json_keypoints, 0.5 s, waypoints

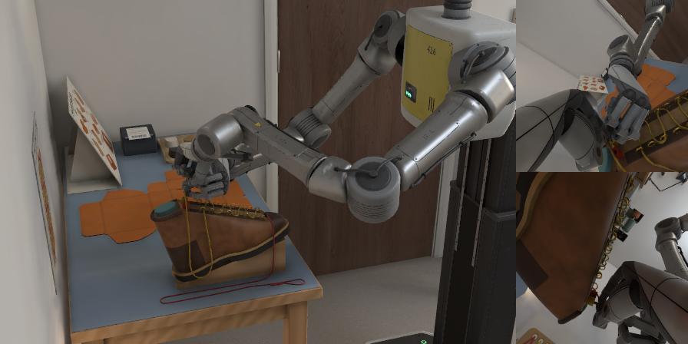R 725 -13 235, 94 34 -5, -34 94 -8, 0, tips 18 43 123, 19 57 124, 7 47 73, -11 45 64. L 725 -12 253, 31 -18 -93, -3 98 -20, 0, tips 22 -47 87, 19 -49 134, 7 -47 80, -11 -43 71. Base. Camera 941 1406 935, -24 -88 -41, -96 27 -2
{"right": {"points": [612.2, -53.1, 241.3, 728.4, -22.1, 235.8, 721.6, -3.4, 234.2], "thumb": [18.3, 42.5, 122.6], "index": [19.5, 56.6, 123.8], "middle": [7.3, 47.1, 72.9], "ring": [-10.9, 44.7, 64.5]}, "left": {"points": [687.6, 9.5, 364.8, 724.5, -2.3, 250.8, 725.1, -21.9, 254.8], "thumb": [22.4, -47.3, 86.8], "index": [19.0, -49.1, 133.6], "middle": [6.6, -47.2, 80.5], "ring": [-10.7, -43.4, 71.4]}, "base": [0.0, 0.0, 0.000]}

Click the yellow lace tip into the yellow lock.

{"right": {"points": [613.3, -52.7, 241.2, 729.5, -21.7, 235.5, 722.7, -2.9, 234.0], "thumb": [18.4, 45.9, 121.5], "index": [20.0, 54.1, 122.9], "middle": [6.4, 47.2, 75.0], "ring": [-10.9, 44.8, 66.2]}, "left": {"points": [688.0, 10.7, 365.0, 724.2, -0.2, 250.7, 724.9, -19.8, 254.6], "thumb": [22.9, -47.3, 86.7], "index": [18.0, -54.1, 135.6], "middle": [6.5, -46.8, 80.8], "ring": [-10.7, -43.3, 71.0]}}
